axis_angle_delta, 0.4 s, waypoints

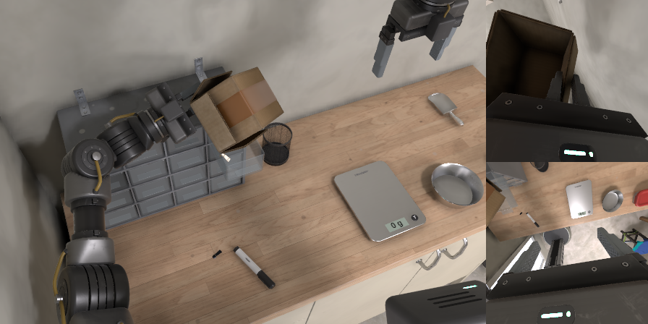R 548 -325 538, 0 0 -100, 0 -100 0, 110. L 718 -21 422, 17 -96 21, 80 26 54, 19. Camera 92 189 1083, 54 -24 -81, -39 -92 2

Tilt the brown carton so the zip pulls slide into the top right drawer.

right position: 0.0 -0.1 0.0
left position: 0.0 1.1 -0.5; rotation: -0.91 0.09 0.40 4.9; gripper: 0.0
